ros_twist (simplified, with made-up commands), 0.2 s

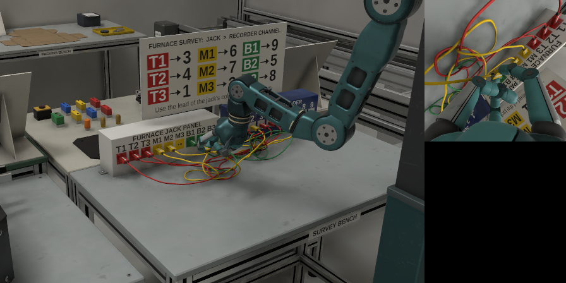R 516 177 83, 68 21 -70, 67 21 71, 25, tips 0 29 107, 14 8 150, -15 9 150. Base. Camera -703 1017 730, 76 -53 -39, -56 -82 3

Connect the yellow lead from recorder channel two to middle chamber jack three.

twist: {linear: {x: 0.120, y: 0.036, z: -0.041}, angular: {x: -0.03, y: 0.08, z: -0.86}}
gripper: {position: 0.011}
thumb: {thumb_x: 0.000, thumb_y: 0.000, thumb_z: 0.000}
index: {index_x: 0.000, index_y: 0.000, index_z: 0.000}
middle: {middle_x: 0.000, middle_y: 0.000, middle_z: 0.000}
cmd_vel: {linear: {x: 0.000, y: 0.000}, angular: {z: 0.00}}
